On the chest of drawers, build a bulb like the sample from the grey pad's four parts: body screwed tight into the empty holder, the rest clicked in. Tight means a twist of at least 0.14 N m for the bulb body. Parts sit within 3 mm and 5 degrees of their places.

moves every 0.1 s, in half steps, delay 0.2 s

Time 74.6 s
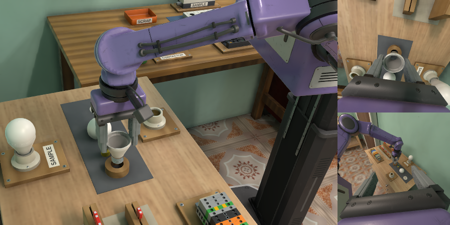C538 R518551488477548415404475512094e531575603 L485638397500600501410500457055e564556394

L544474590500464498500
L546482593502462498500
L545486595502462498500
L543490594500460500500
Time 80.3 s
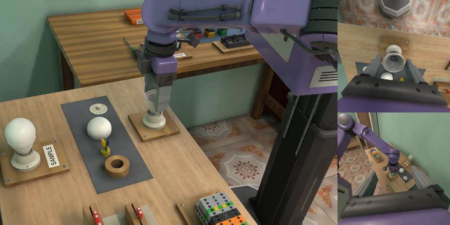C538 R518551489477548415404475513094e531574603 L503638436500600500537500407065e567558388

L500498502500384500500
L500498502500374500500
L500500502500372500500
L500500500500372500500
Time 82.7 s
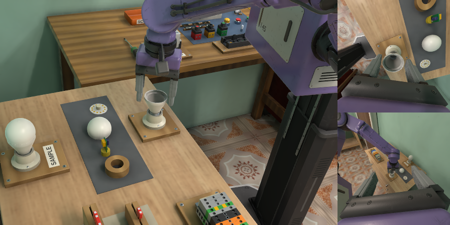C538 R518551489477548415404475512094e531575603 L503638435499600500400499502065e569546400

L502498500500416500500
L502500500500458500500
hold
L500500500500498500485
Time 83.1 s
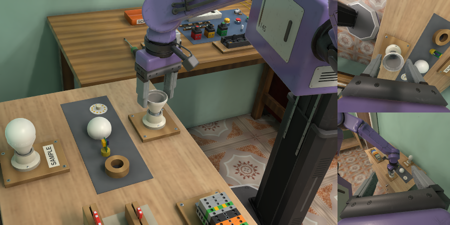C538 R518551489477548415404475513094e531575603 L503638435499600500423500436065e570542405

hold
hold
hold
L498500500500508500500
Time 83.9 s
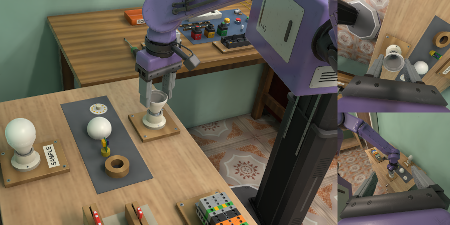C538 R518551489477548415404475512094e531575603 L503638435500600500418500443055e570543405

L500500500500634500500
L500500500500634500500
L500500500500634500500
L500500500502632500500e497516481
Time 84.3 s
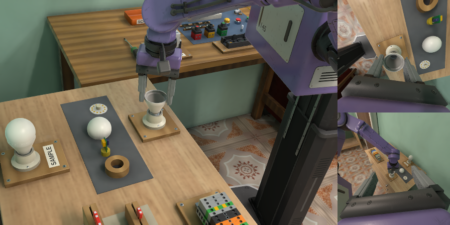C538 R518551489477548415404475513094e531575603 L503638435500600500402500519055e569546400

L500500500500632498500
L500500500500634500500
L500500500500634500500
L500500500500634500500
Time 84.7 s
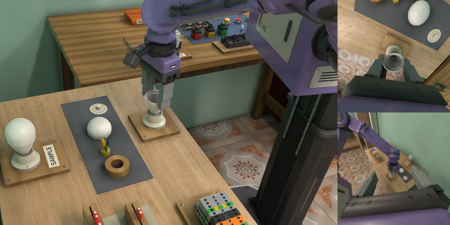C538 R518551489477548415404475513094e531575603 L503638436500600500446500584055e569549396

L500500500500632500500
L500500498500634500500
L500500498500634500500e499510492
L500500498500634500500
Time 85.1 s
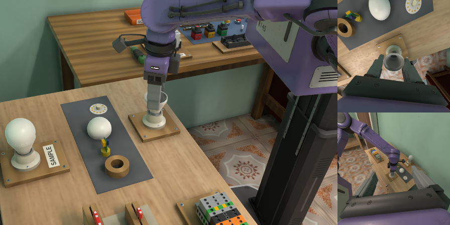C538 R518552489477548415404475513094e531575603 L503638436500600500524500597054e568552393

L500500498500634500500
L500500498500634500500
L500500498500634500500
L500500498500634500500
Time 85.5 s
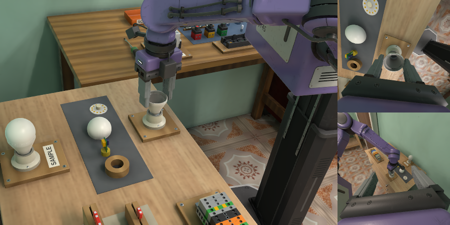C538 R518551489477548415404476513094e531575603 L503638436500600500588500548054e568554391

L500500498500632500500
L498500498500632500500e499504496
L498500498500634500500
L498500498500634500500
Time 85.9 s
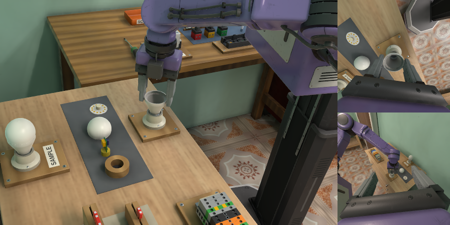C538 R518551489477548415404475513094e531575603 L503638436500600499595500470054e568556389

L498500498500634500500
L498500498500626500500
L498500498500588500500
L498498498500544500500
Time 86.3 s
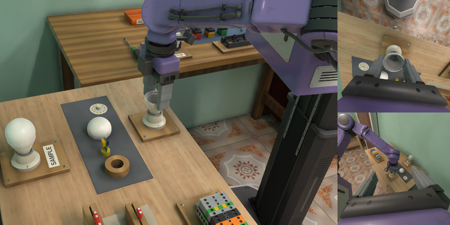C538 R518551489477548415404475512094e531574603 L503638436500600500543500410054e567557388

hold
L498498498500502500500
hold
hold
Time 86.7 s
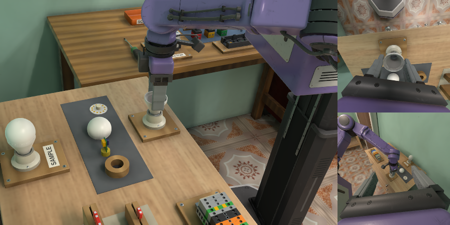C538 R518551489477548415404475513094e531574603 L503638436500600500515500401054e567558388

L498498498500500500510
hold
hold
hold
L502500502500492500500
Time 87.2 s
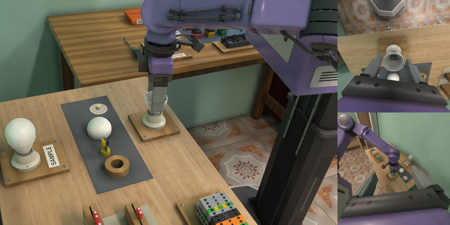C538 R518551489477548415404475513094e531574603 L503638435500600500515500401064e567558388

L502500502500456500500
L500500502500414500500
L500500500500384500500e500490510
L500500500500374500500
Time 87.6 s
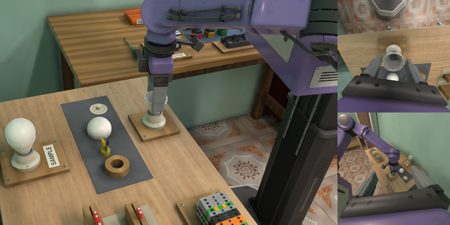C538 R518552489477548415404475512094e531574603 L503638435500600500522500402064e567558388

L500500500500372500500
L500500500500372500500
L500500500500374500500
L500498500500374500500
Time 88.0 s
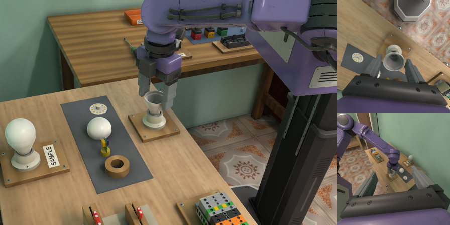C538 R518552489477548415404476513094e531575603 L503638435500600500581500442064e567557389

L500498500500374500500
L500498500500372500500e502486511
L502500500500372500500
L502500500500372500500
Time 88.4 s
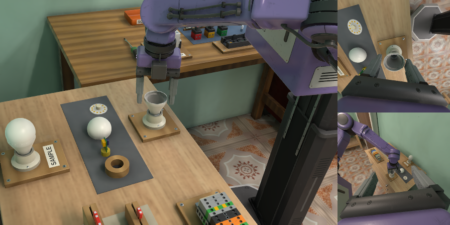C538 R518551489477548415404475513094e531575603 L503638436500600500599500515064e567556390

L502500500500374500500
L500500500500374500500
L498498500500374500500
L500500500500372500500e502484514
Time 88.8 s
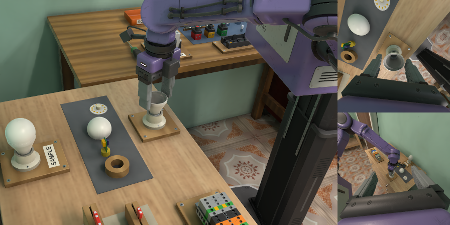C538 R518551489477548415404475512094e531575603 L503638436500600500559500580064e568554392

L500500500500372500500
L502500500500372500500
L500498500500372500500
L500498500500372500500
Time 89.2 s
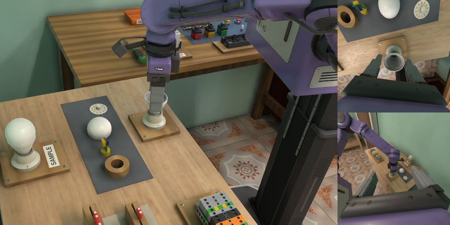C538 R518551489477548415404475512094e531574603 L503638436500600500486500599064e568551394

L500500498500374500500e503482521
L500500500500374500500
L500500500500374500500
L500498500500372500500
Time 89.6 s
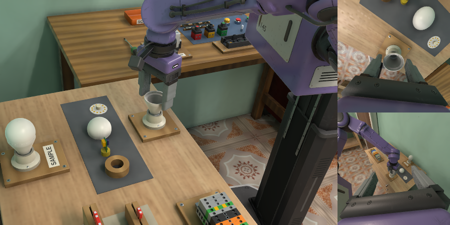C538 R518552489477548415404475512094e531575603 L503638435500600501420499561064e569549396

L500500500500372500500
L500500500500372498500e501480531
L500500500500374498500
L500498500500380500500
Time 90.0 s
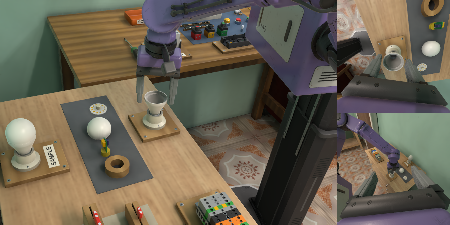C538 R518551489477548415404475513094e531575603 L503638435499600500401499487064e569546400

L500498500500416500500
L502500500500458500500
hold
L500500498500500500485
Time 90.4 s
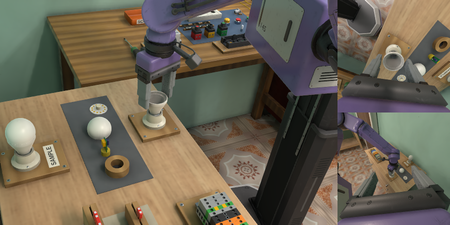C538 R518552489477548415404475513094e531575603 L503638436500600500433500426064e570542405

hold
hold
hold
L498500500500508500500
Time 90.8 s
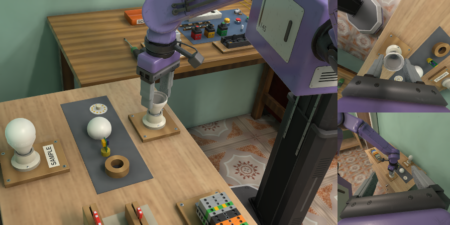C538 R518551489477548415404475513094e531575603 L503638436500600500437500422054e570542405

L498500500500546500500
L498500500500588500500
L498500500500620500500
L498500500500632502500
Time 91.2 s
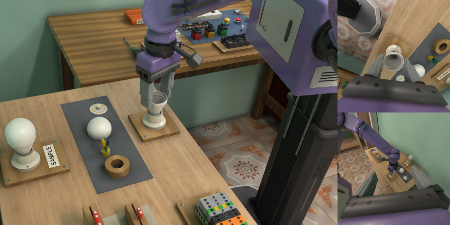C538 R518551489477548415404475513094e531575603 L503638436500600500426500432054e570543405

L498500500502634500500e498518473
L500500500502634500500
L500500500500634500500
L500500500500634500500
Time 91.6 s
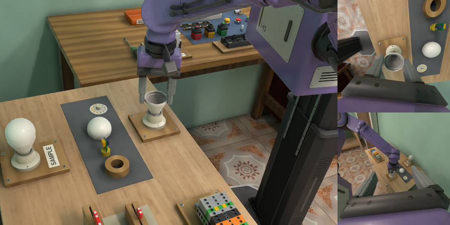C538 R518551489477548415404475512094e531575603 L503638436500600500400500505054e569546400

L500500500500634500500
L500500500502634500500
L500500500502632500500e498514486
L500500500502632500500
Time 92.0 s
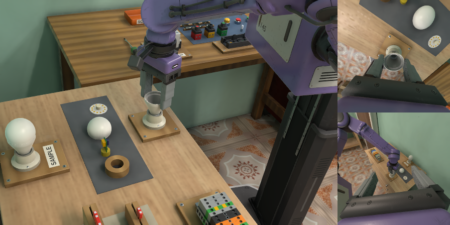C538 R518551489477548415404475513094e531575603 L503638436500600500435500576054e568549396

L500500500500634500500
L500500500500634500500
L500500500502634500500
L500500498502634500500
